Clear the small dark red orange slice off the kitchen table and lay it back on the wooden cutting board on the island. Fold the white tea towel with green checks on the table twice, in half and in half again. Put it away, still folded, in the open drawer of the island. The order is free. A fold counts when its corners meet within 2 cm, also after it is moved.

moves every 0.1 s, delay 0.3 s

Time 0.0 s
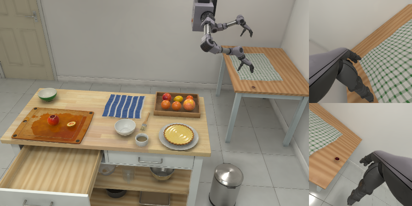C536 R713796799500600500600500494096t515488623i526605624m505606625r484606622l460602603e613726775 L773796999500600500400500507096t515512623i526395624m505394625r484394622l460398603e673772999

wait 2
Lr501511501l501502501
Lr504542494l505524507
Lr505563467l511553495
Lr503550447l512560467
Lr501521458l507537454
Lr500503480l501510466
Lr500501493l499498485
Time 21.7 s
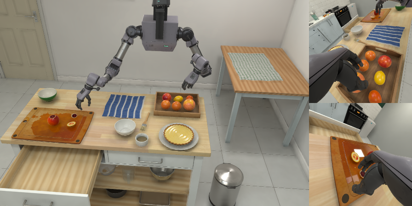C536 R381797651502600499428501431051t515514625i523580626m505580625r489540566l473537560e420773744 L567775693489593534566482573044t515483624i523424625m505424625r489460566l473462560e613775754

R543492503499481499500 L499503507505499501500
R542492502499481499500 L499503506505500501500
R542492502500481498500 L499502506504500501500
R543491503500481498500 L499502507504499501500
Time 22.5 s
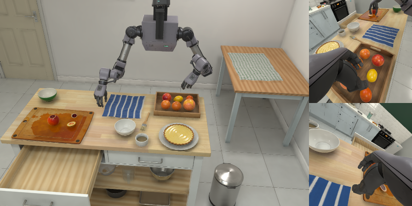C536 R416790653506600499475500403051t515514625i523580626m505580625r489540566l473537560e432779748 L566777698486588545565474571044t515483624i523424625m505424625r489460566l473462560e614775756

R542491502499481498500 L499503507504499501500
R542491502499481498500 L499503507504499501500
R543491503500481499500 L499503508504500501500
R542492503500481499500 L499502507504500500500
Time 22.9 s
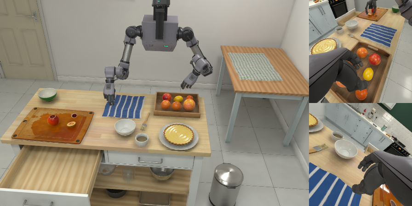C536 R433786654507600500502500400051t515514625i523580626m505580625r489540566l473537560e442781745 L565778701485586550565470570044t515483624i523424625m505424625r489460566l473462560e615774757

R541491502499481499500 L498502507504499500500
R541491502499481498500 L498503507505499501500
R542492502500482498500 L500503507504499501500
R534494502500485499500 L500502505503500501500
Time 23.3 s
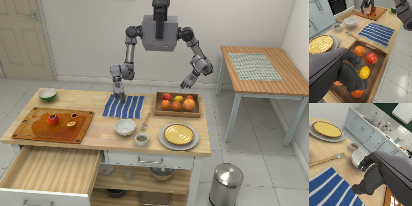C536 R451783655508600501529498404051t515514625i523580626m505580625r489540566l473537560e455781741 L565779705484582554565467569044t515483624i523424625m505424625r489460566l473462560e616774759

R525495502500489499500 L499501504502500501500
R513497501500494500500 L499501502502500500500
R504499500500498500500
R500500500
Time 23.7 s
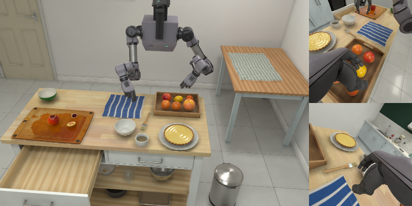C536 R466780656509600502551497414051t515514625i523580626m505580625r489540566l473537560e466778737 L564780708483579559565464567044t515483624i523424625m505424625r489460566l473462560e617774760

hold
hold
B501503505
B503509515
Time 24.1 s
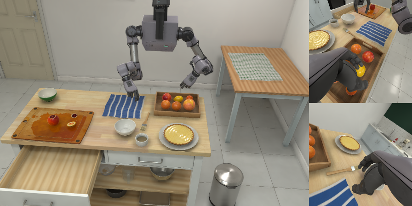C536 R468779656509600502554497416051t515514625i523580626m505580625r489540566l473537560e467778736 L564780708483578560565463567044t515483624i523424625m505424625r489460566l473462560e617774760

B504516527
B506523538
B507529548
B509534557
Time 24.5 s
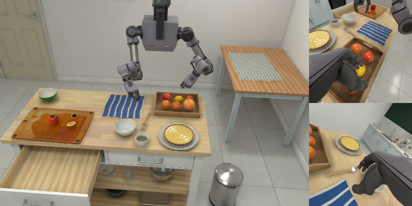C536 R473779654509600503556497417051t515514625i523580626m505580625r489540566l473537560e472778734 L568780709482578559563463568044t515483624i523424625m505424625r489460566l473462560e621774763

B510538565
B510542572
B510546578
L501500501500500500500 B511549582
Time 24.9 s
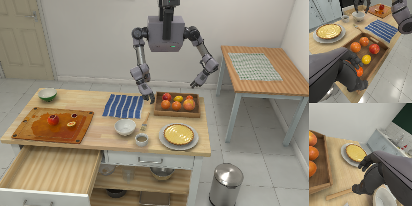C536 R505779646509600504567497426051t515514625i523580626m505580625r489540566l473537560e494778724 L591780714473579556552463577044t515483624i523424625m505424625r489460566l473462560e636774776

B512550583
B511549582
B511548581
B511548581
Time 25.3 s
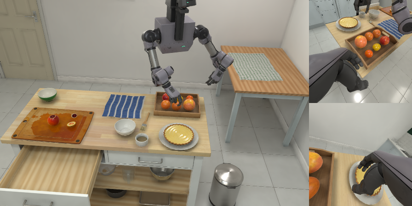C536 R556779643508600506582497443051t515514625i523580626m505580625r489540566l473537560e528778716 L624780728461579548533463587044t515483624i523424625m505424625r489460566l473462560e655774800

B510545575
B509542570
B509537562
B508532555
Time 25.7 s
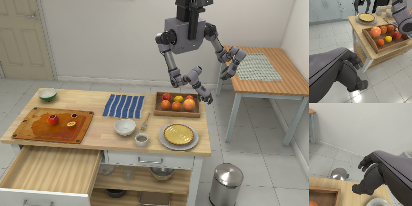C536 R608779652506600508593497463051t515514625i523580626m505580625r489540566l473537560e564778717 L655780750451579538512463592044t515483624i523424625m505424625r489460566l473462560e667774827

B507527546
B506520535
B504514524
B502507512
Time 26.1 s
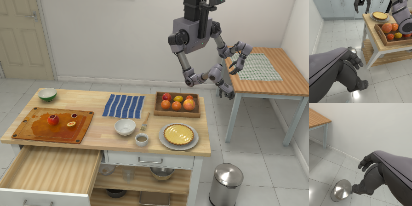C536 R645779666505600508598497480051t515514625i523580626m505580625r489540566l473537560e587778722 L673780772445579529496463593044t515483624i523424625m505424625r489460566l473462560e672774848

B502502505
B504498505
B508497511
B513497518
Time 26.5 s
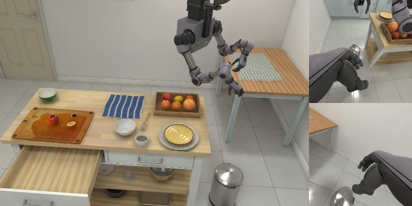C536 R657779673504600509599497486051t515514625i523580626m505580625r489540566l473537560e594778724 L679780780444579525491463593044t515483624i523424625m505424625r489460566l473462560e673774854

B518496526
B522495531
B526494538
B529494543
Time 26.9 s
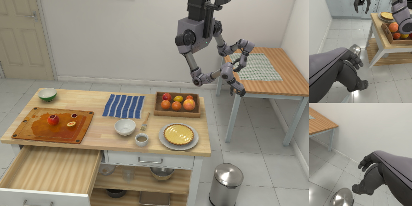C536 R663779672504600509599497490051t515514625i523580626m505580625r489540566l473537560e600778720 L681780780443579523487463592044t515483624i523424625m505424625r489460566l473462560e672774853

B533493549
B537492554
B541491558
B544491563
